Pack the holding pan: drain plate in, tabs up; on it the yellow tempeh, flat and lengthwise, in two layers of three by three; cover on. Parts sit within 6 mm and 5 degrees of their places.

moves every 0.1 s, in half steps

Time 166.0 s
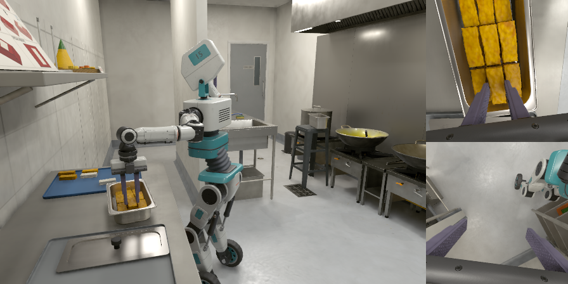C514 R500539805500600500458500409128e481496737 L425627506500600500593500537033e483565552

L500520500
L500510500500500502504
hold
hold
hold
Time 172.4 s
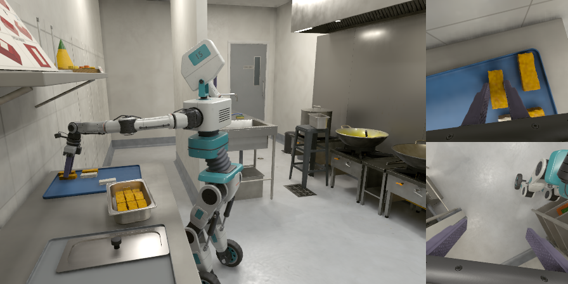C514 R500539805500600500458500409128e481496737 L306634611473596495482500598032e398565598

L525416482500502500500
L544438469500508500500
L549464462500520500500
L551484462500532500500
L565496455500536498500
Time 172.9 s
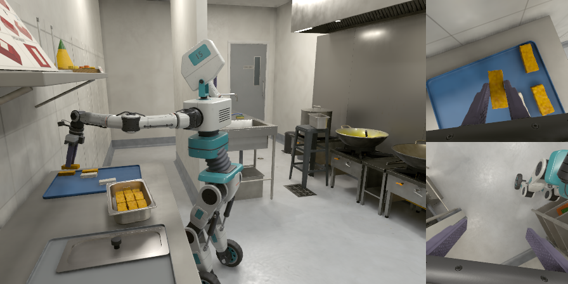C514 R500539805500600500458500409128e481496737 L315620604472596497492500600032e408561582

L578500446502536498500
L586500440502538500500
L588500440500538500500
L588502440500536498500
L586502440500536498500
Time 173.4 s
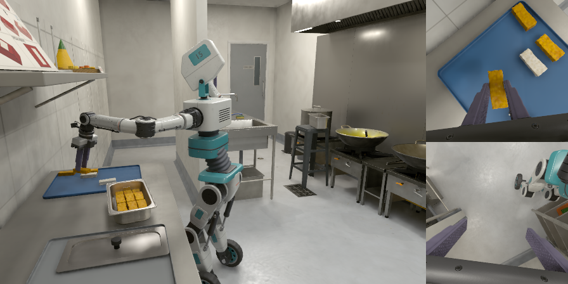C514 R500539805500600500458500409128e481496737 L340620587473596508530501595032e430563562

L586500438500538498500
Re500500498 L586500438500538498500e580512468
L586500440502536498500e576516474
L588502440502536498500e575516481
L588500438500536498500e571510485
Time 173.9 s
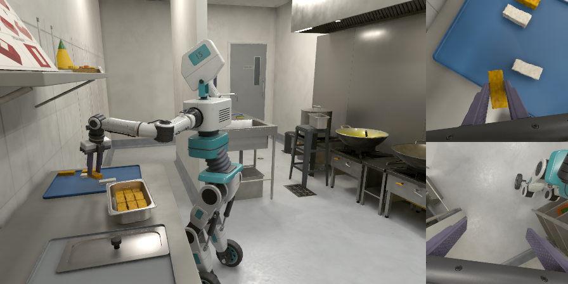C514 R500539805500600500458500409128e481496737 L363620570477596517561500579032e453566553

L586500440500538498500e566514491
L588500438498538498500
L588500438500536500500
L588502438500536500500
L584500440500536498500e544506501
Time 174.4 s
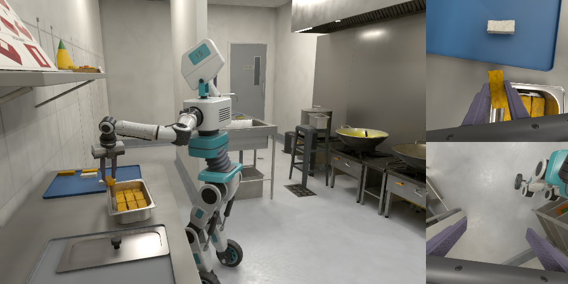C514 R500539805500600500458500409128e481496736 L387620553484596524584501554032e470569551

L573500449500532498500e532508502
L557500460498526498500
L532500478498514500500
L511500491
hold
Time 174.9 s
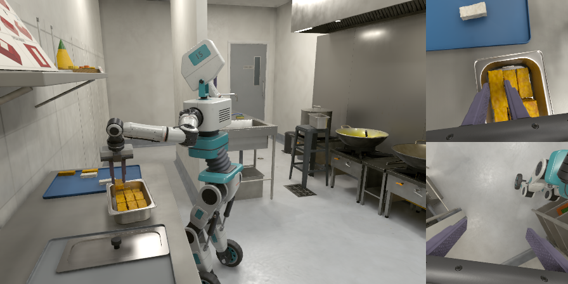C514 R500539805500600500458500409128e481496737 L400620544489596526593501537032e476570552

L498500500500500498500
hold
hold
L500520500
L498542500
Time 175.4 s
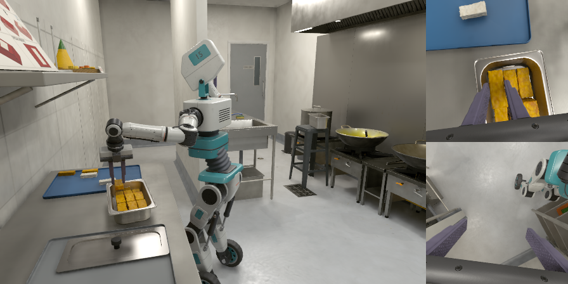C514 R500539805500600500458500409128e481496737 L400621544490596526593500537032e476570552

L500544500
L500536500
L500522500
L500510500500500500504
L500504500
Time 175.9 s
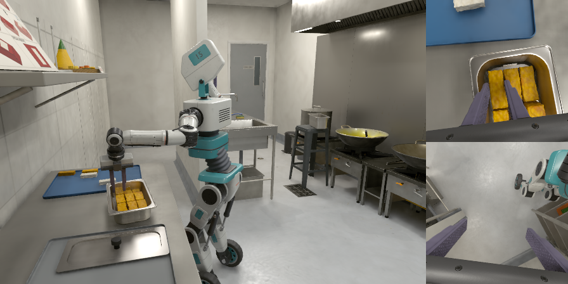C514 R500539805500600500458500409128e481496737 L399630544490596526593500537032e477571552

hold
hold
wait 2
L498460502e498498500
L493428509500496500504e492490499
L473450536498482496500e480492497
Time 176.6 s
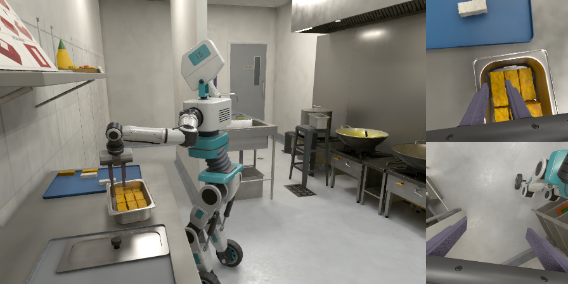C514 R500539805500600500458500409128e481496737 L399622545489596526593500538036e476570552

L450488564498470494500
L435504575498464494500
L435506577497462492500
L437504579497462492500
L437504577498462494500e442492502
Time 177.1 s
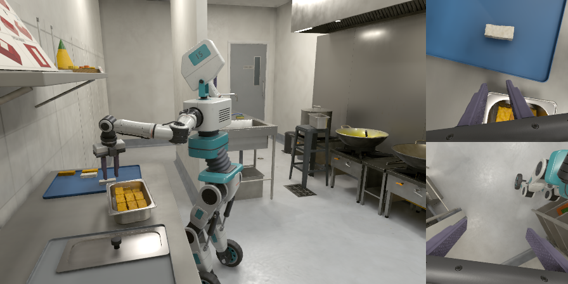C514 R500539805500600500458500409128e481496737 L383621564489598519575496565040e465567551

L437504577498462494500e438494506
L437504577498462494500e431492511
L437504577498462494500e421490518
L439506577498462494500
L439506577498462494500
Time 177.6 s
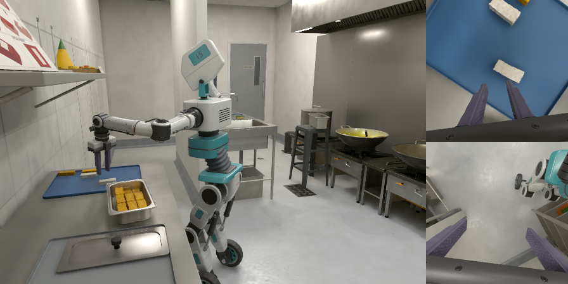C514 R500539805500600500458500409128e481496737 L366622585489599512548495588040e445564555

L439504577498462494500
L437504577498462494500
L439506577498462494500
L439506577498462494500
L439504577498462494500
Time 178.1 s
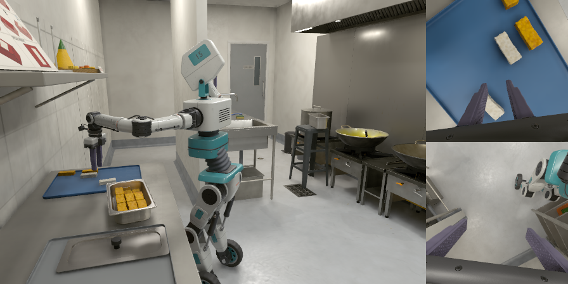C514 R500539805500600500458500409128e481496737 L349624607493600506513495599040e421563568

L439504577498462494500e421488576
L439504577496462494500
L439502577496462494500
L441506574498464494500
L450504564498470496500
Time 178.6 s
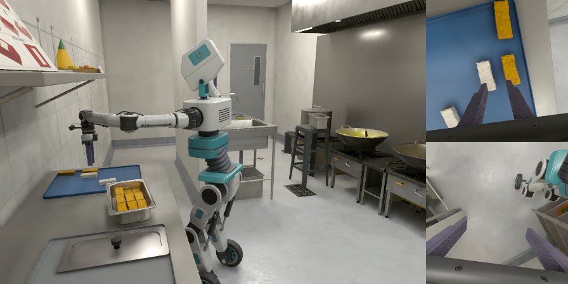C514 R500539805500600500458500409128e481496737 L333625628499600501477499597040e401561593

L463502549498478498500
L480500526498488500500
L493500509
hold
hold
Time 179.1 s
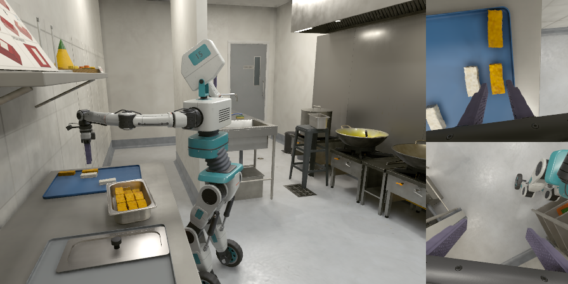C514 R500539805500600500458500409128e481496737 L328626635500600500467500594040e396561603

L498524498500504500500
L496548498500508500500
L498556500
L500546500
L500530500
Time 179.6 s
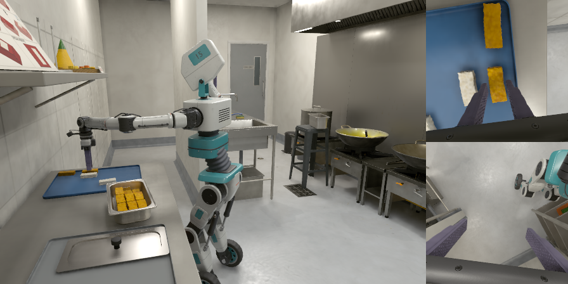C514 R500539805500600500458500409128e481496737 L328636634500600500470500595040e396565604

L500516500
hold
hold
L500500500500500500497
hold
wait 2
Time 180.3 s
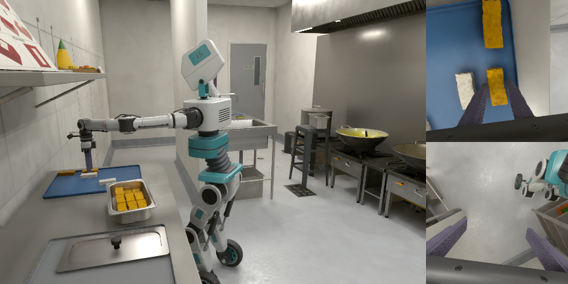C514 R500539805500600500458500409128e481496737 L328638634500600500470500595040e396566604

hold
L500500500500500500497
hold
L500500500500500500497
hold
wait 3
